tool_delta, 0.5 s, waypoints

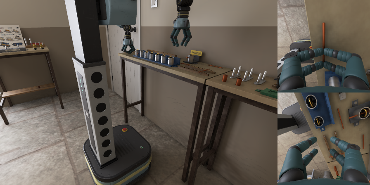R 239 102 877, -1 100 0, 96 1 27, 32, tips 19 -24 131, 19 24 131, -19 24 131, -19 -24 131. L -94 237 1307, 0 100 0, 85 0 53, 0, tips 19 6 109, 19 -6 109, -19 -6 109, -19 6 109. Base. Camera 1063, -1 43 90, 100 1 0

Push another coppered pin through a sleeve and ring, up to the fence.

R500500500500500500501t500500500i500499500m500500500r500500500 L389443455500500581500t500491493i500513490m500513489r500488490 B500500500
